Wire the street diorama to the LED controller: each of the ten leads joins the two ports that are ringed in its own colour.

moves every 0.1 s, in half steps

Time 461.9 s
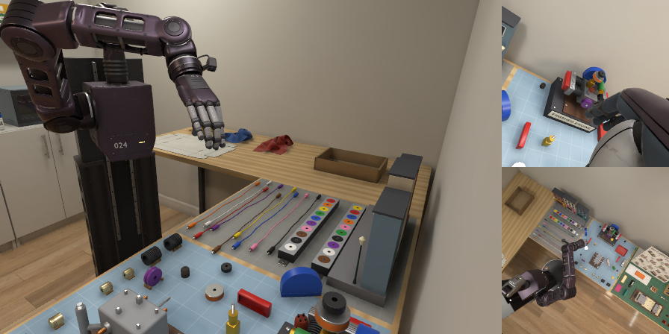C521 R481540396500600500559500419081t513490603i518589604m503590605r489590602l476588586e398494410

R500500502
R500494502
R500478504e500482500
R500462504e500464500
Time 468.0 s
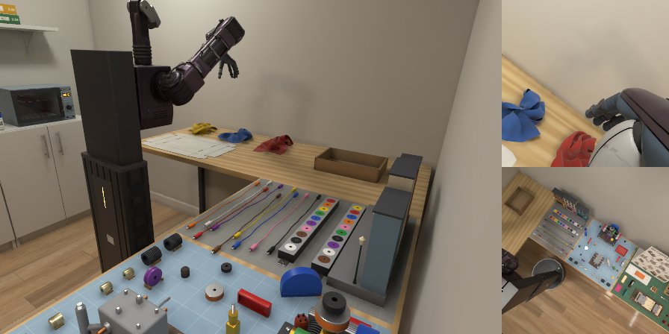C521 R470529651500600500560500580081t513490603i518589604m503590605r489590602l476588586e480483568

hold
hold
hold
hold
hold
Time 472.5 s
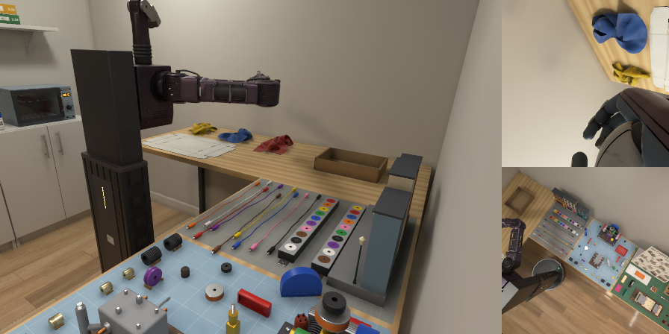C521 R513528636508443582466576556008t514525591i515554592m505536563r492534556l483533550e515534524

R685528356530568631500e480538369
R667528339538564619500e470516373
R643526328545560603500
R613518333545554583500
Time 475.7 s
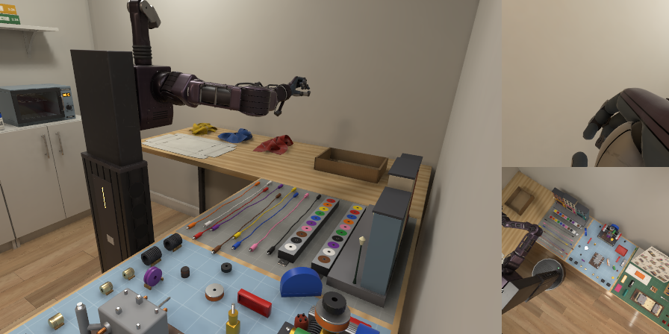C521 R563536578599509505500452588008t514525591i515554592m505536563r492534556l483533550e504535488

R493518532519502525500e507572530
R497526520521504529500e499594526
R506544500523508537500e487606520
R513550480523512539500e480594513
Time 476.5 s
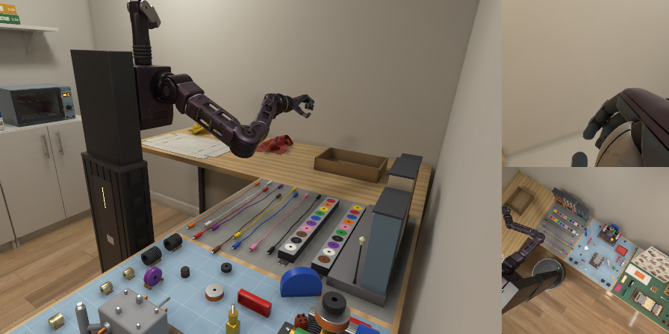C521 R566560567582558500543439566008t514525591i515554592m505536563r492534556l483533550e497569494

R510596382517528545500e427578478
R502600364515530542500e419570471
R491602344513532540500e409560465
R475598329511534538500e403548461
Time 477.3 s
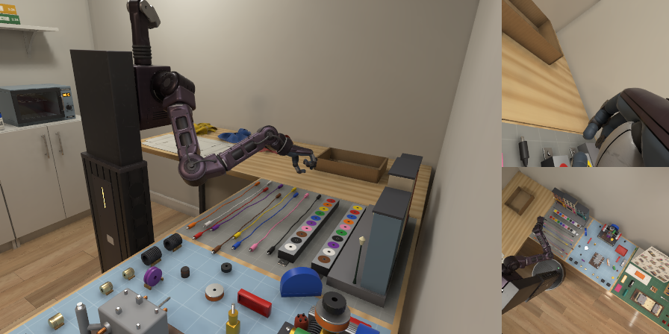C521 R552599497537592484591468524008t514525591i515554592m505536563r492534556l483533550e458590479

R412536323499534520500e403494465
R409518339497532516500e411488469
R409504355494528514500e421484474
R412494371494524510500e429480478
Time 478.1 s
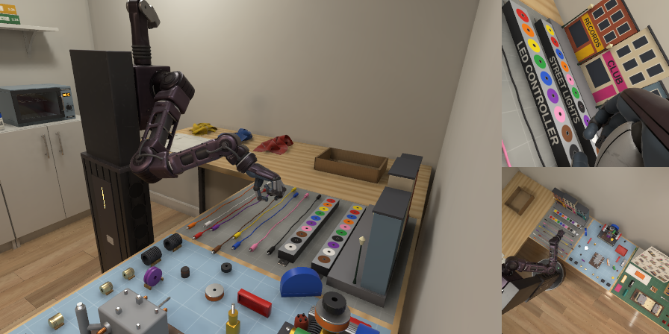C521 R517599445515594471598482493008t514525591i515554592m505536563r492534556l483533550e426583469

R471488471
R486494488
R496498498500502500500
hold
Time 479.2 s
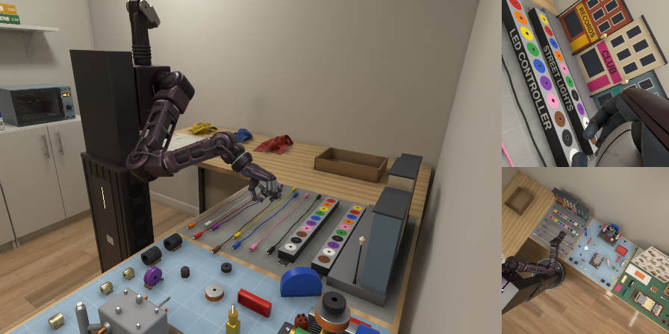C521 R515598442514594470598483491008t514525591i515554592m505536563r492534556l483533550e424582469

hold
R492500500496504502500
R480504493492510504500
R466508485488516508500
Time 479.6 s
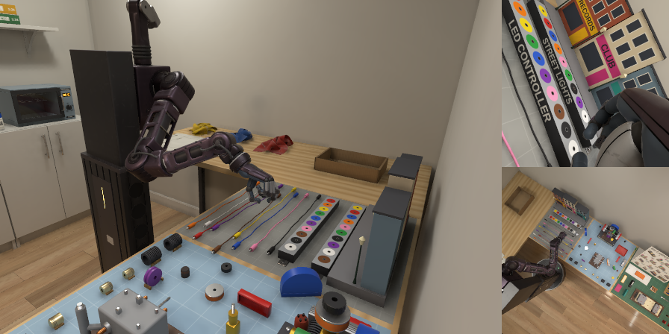C521 R513599441512594467598483488008t514525591i515554592m505536563r492534556l483533550e423582469

R455512479484522511500
R447512474480526513500
R445514472480528515500
R445514470481528517500
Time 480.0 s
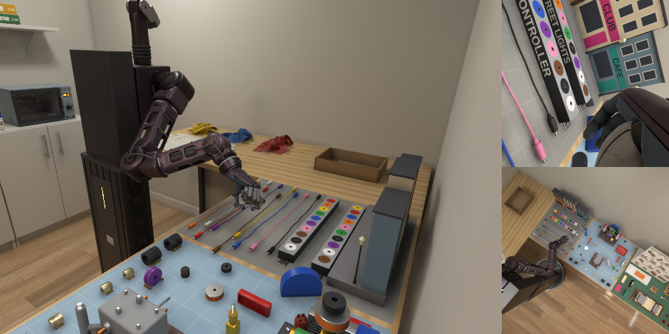C521 R501601435496589454595490472008t514525591i515554592m505536563r492534556l483533550e418584472

R445514470481526517500
R441520468481526519500
R441528470483524519500
R451544474488520516500
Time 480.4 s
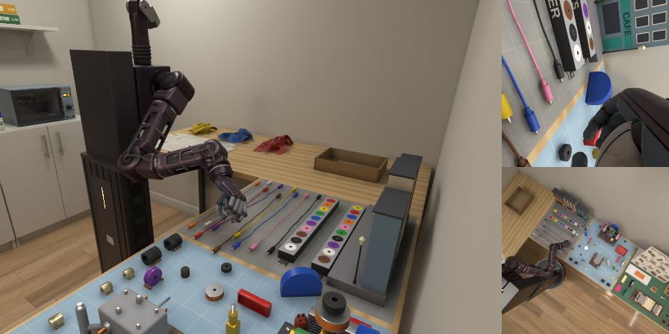C521 R489606427475581446589498455008t514525591i515554592m505536563r492534556l483533550e415585474

R461556479492512510500
R474550487496506504500
R486534496
R494518500
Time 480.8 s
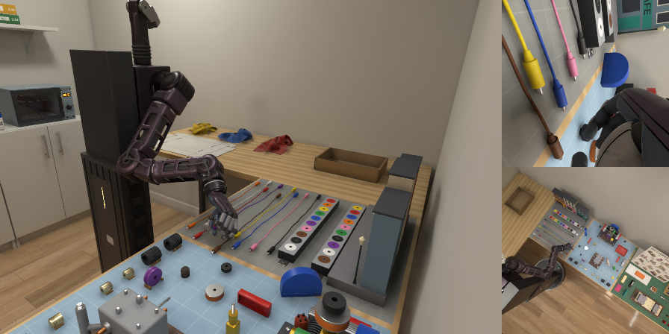C521 R482616424468577445587500450008t514525591i515554592m505536563r492534556l483533550e412588479

hold
hold
hold
R500504502
R498512500
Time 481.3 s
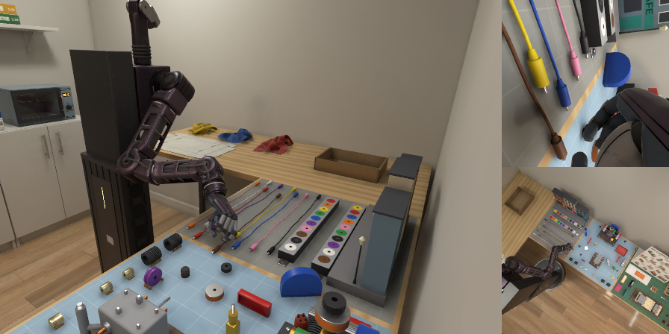C521 R482617424468577445587500450008t514525591i515554592m505536563r492534556l483533550e412588479

R498524500500498500500
R498530500
R498530500
R500524502
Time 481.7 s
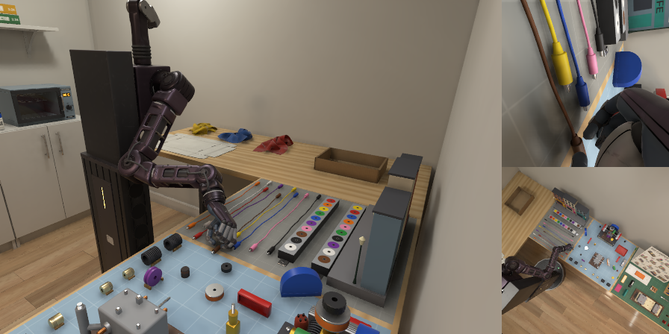C521 R482624423469577445587500451008t514525591i515554592m505536563r492534556l483533550e412590481

R500516502
R500508502498500500500
hold
R498504502
Ri500501500
Rt501499500
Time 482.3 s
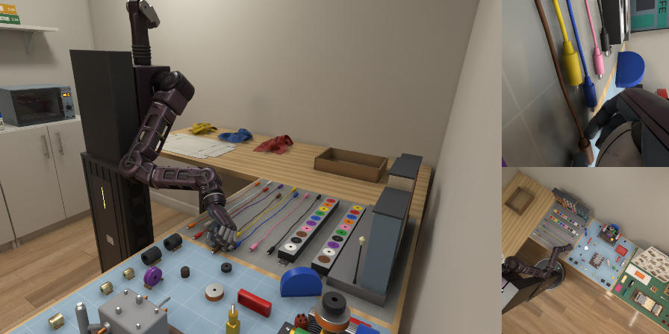C521 R482625423469577444587499451008t514525590i515554592m505536563r492534556l483533550e412590482

Rt501504500i501495500
Ri500495500
hold
Rt500502500i500495500
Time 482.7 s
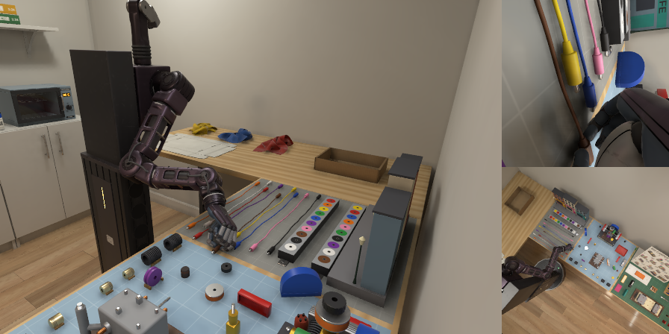C521 R482625423469577444587499451003t514528590i515551591m505536563r492534556l483533550e412590482

hold
Rt500499499i500498499m500500499
R498504504t501503497i501495497m500500498r500500498l500500499
Rt502507496i502492495m500500497l500500498
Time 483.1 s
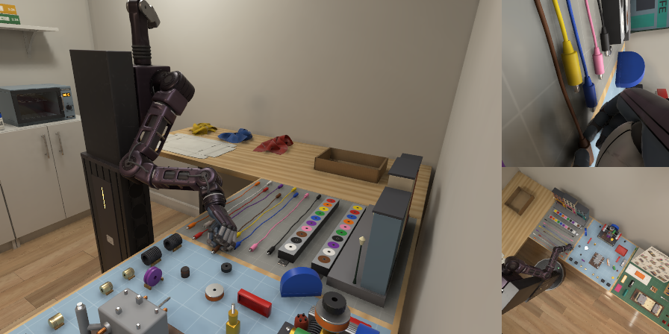C521 R482625423469577444587499451002t515528589i515549591m505536561r492534555l483533549e412590482

Rt501508496m500500497r500500497
Rt501508497i502491496m500500497l501500498
R498500504m500500497r500500498l501500498
R500498504t501508497r500500498
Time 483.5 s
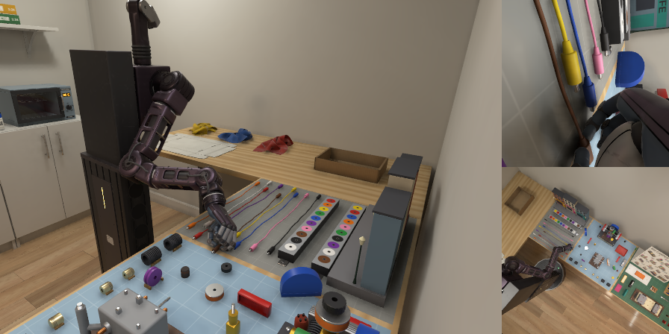C521 R482625423469577444587499451002t515529589i517549591m505537558r492534552l483533547e412590482

R500498504i501490496m500500497r500500498l500500498
R500492502t501509496r500500498l500500498
R498484502
R498476502t501508497i499492496m500500498r500500498l500501498
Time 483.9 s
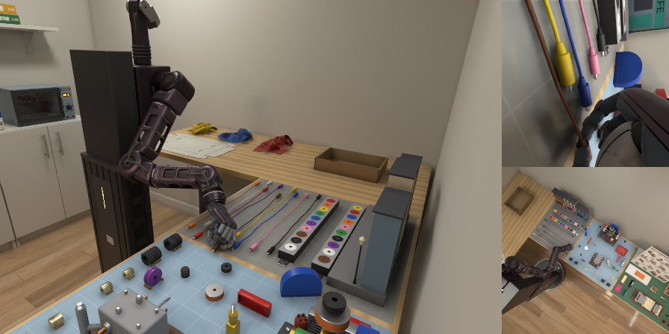C521 R482623423469577444587500451001t514529590i518548592m505537555r492534550l483533545e412590481

R500474502t501505498i498495497r500501498
R500482502t501504499i499496498m500501498
Rl500501499
Rr499501499
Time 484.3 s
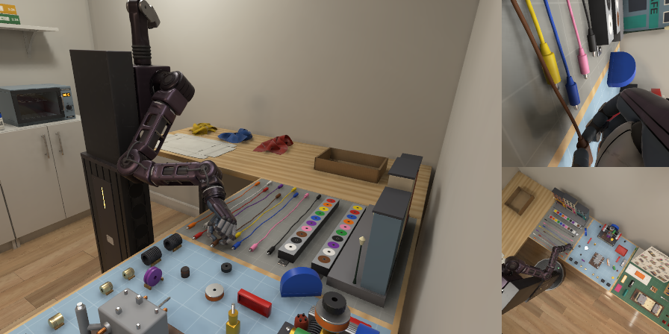C521 R482620423469577444587500451002t515528590i516549592m505537553r492535548l482534543e411589480

hold
R502498502t501505498i501495497
R506492500504504498500t501507497i501493496r500501500
R514484498510508494500
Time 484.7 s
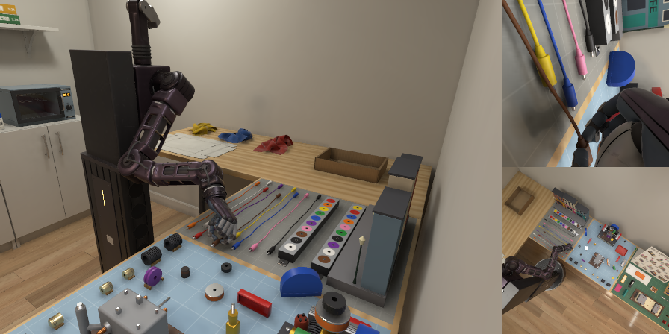C521 R483619423469579447586500449002t515528590i516548592m505538553r491536548l482535543e412589480

R524472495516514491500t501508496i501492496r500501499
R532464491522520485500l500501500
R538460489525522481500
R538460489525524481500e547478463
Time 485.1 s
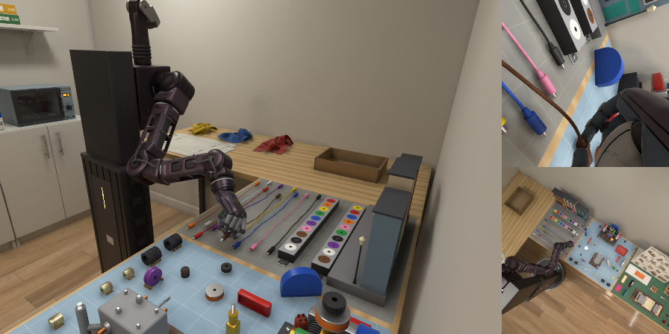C521 R490612421472589465578500438002t515528590i516548592m505538553r491536547l482535543e421588475

R540462489525524481500e532452447
R542464489525524479500e526442445
R542470489523522477500t501509496i501491495e529456461
R544474489521522475500t501511495i501490494e535476477
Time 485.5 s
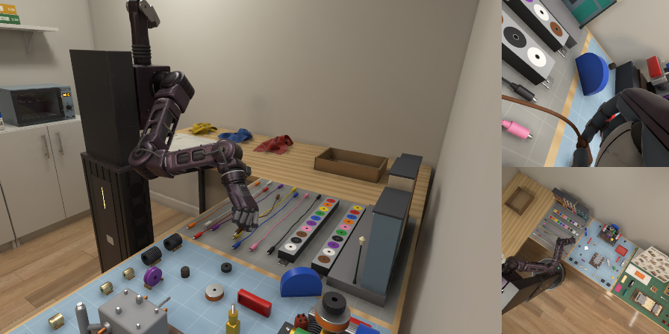C521 R498606419481597483567500426002t515528590i516548592m505538553r491536547l482535543e428578465

R546478489519522475500t501508496i501492495e539484483
R548480488519524475500i502492496e537482483
R548484488517524475500e538488491
R548486488515524472500e542500501
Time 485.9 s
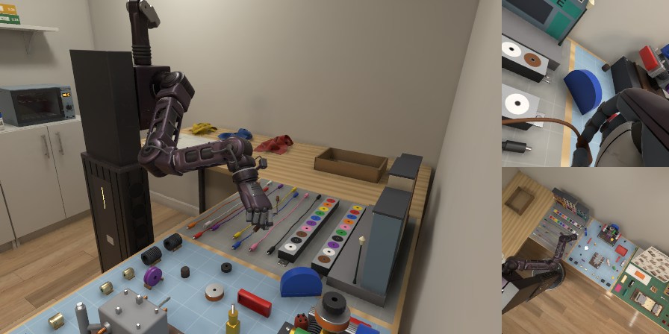C521 R510602416501600500552500414002t515528590i517548592m505538553r491536547l482535543e436575462

R550490490515522470500
R550492490515522470500
R550492488513522470500
R550492488511524470500
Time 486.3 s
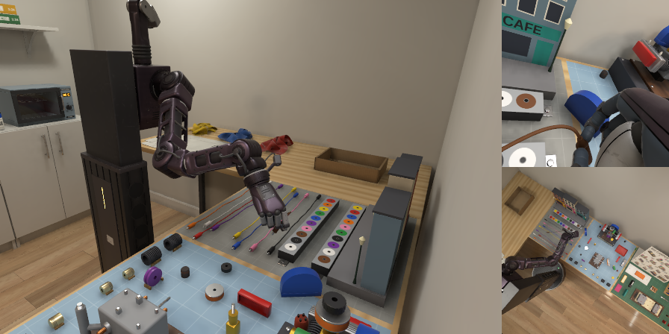C521 R522601413523597509537500407002t515528590i517548592m505538553r491536547l482535543e445576464

R550494492509524470500
R550494492507524470500
R550494492507524468500
R548496494507524468500
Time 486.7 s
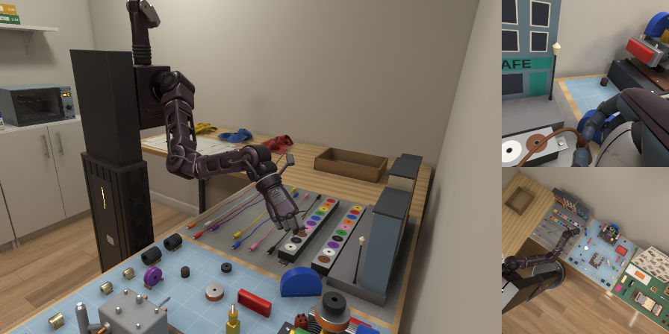C521 R534600410546588509520500402002t515528590i517548592m505538553r491536547l482535543e453579467

R546498495505522468500
R542500495503522468500
R538502497501524468500
R534508499501524468500
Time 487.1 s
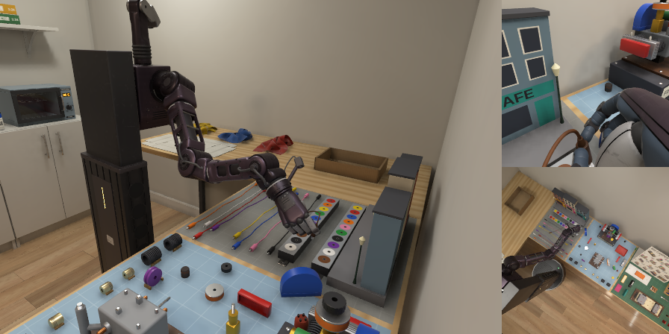C521 R543600409566575502503500400002t515528590i517548592m505538553r491536547l482535543e461582473

R532522501499522468500
R530532501497520472500
R522540503499514484500t501509496i500491495
R512540504i500492495
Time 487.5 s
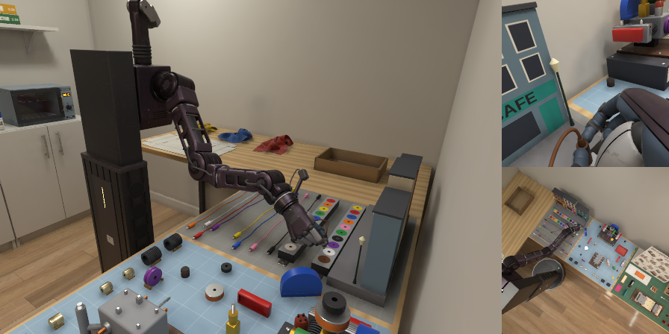C521 R549607408577563493491499400002t515528591i515548592m505538553r491536547l482535543e467587480

R504532502500500498500
R502522502
R500510502
hold
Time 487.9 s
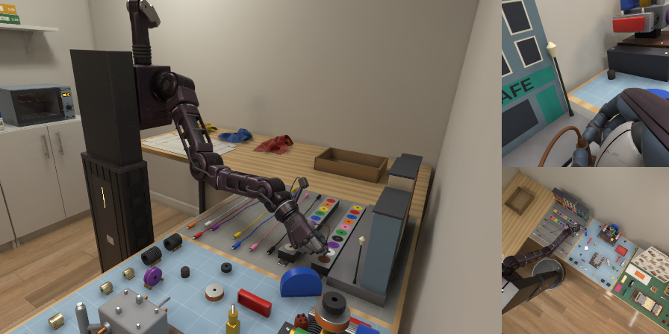C521 R550611408577563493491500400002t515528591i515548592m505538553r491536547l482535543e468587481

hold
hold
hold
hold
R498496502
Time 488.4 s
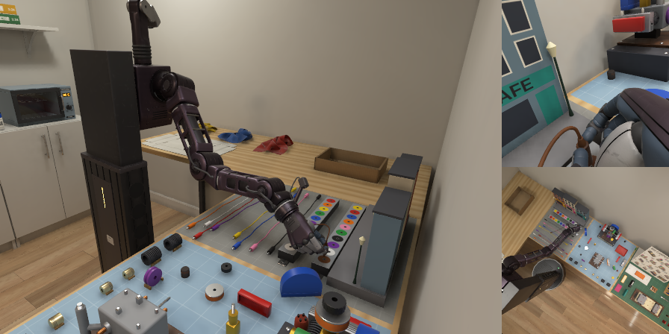C521 R550611408577563493491500400002t515528591i515548592m505538553r491536547l482535543e468587481

hold
hold
hold
R500500502496502500500
R500500502492502500500
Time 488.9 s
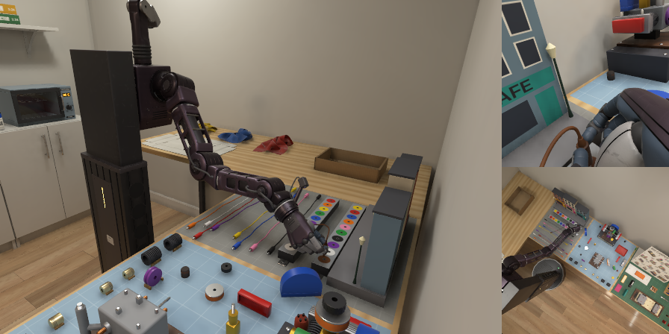C521 R550611408577563492491499400002t515528591i515548592m505538553r491536547l482535543e468587481

R500502504
R500504504
R500504502
R500504502
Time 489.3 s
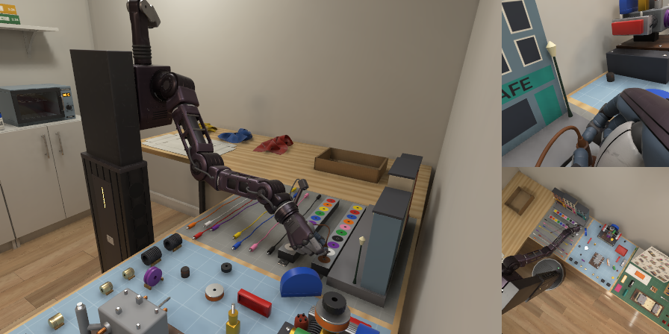C521 R550612408577563490490496401002t515528591i515548592m505538553r491536547l482535543e468587482

hold
R498502504
R498504504
R500504502
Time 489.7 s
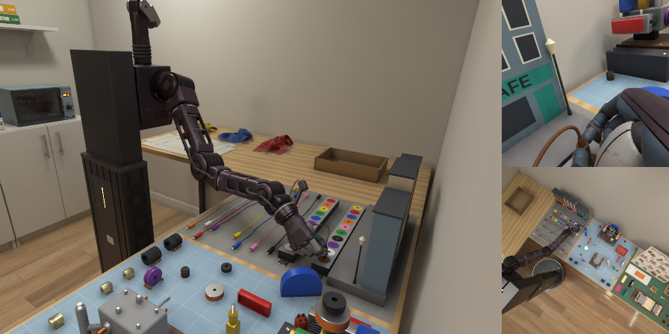C521 R550613408577563490490496401002t515528591i515548592m505538553r491536547l482535543e468587482

R500504502
Rt501510495i502491494
Rt500512494i502489493
Rt501514493i503488493
